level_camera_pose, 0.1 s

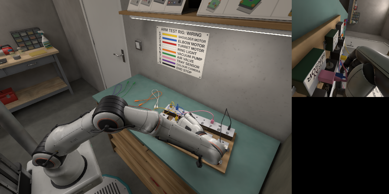R 225 660 587, 47 48 74, -82 -9 57, 9, tips 24 45 154, 25 89 156, 9 61 103, -14 57 91, -30 56 80. Base. Camera 731, -4 60 80, 100 7 0
R556665397547548574418491557009t500500500i500500500m500500500r500500500l500500500 B500500500

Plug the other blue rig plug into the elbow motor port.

R555662395547548574418491557011t500499500i499502501m500501502r500500502l500500502
